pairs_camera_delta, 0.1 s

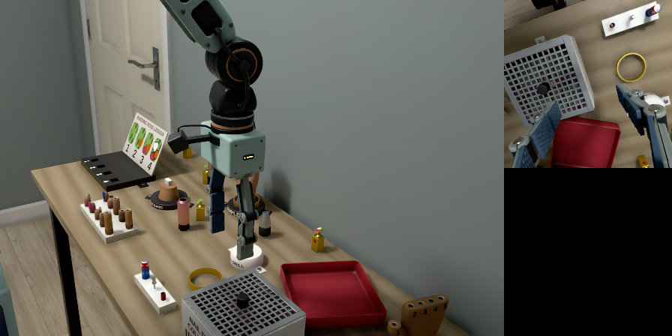R -35 107 784, -3 92 40, -53 -35 77, 80. Base. Camera 575, 3 -92 -40

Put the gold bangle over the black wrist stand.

position x=-1 y=-1 z=+2 rotation rx=+0.1 ry=+0.0 rz=+0.0
